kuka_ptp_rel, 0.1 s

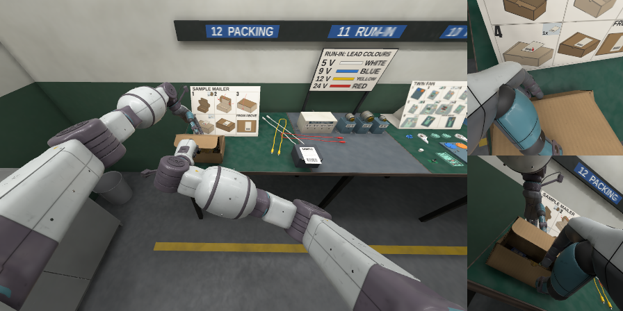R joints 65 6 -69 108 -18 -98 69, 668 187 140, 43 -1 -90, 90 -8 43, 10, tips 21 37 153, 23 80 155, 9 54 93. L joints 96 24 -71 35 99 -84 26, 888 193 111, -61 -53 -59, -71 4 70, 65, tips 21 1 153, 21 -116 155, 9 -54 93. Torso joints 482. Base. Head 0 46. Camera 195 1 647, 69 0 -72, 0 -100 0

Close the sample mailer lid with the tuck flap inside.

R: PTP_REL {A1 0.06, A2 -0.12, A3 -0.02, A4 -0.14, A5 0.06, A6 -0.13, A7 -0.23}
R: GRIP(9.7)
L: PTP_REL {A1 0.01, A2 -0.03, A3 0.00, A4 -0.05, A5 0.00, A6 -0.01, A7 -0.02}
L: GRIP(64.2)
L: SET_thumb({thumb_x 0.3, thumb_y -0.6, thumb_z 1.1})
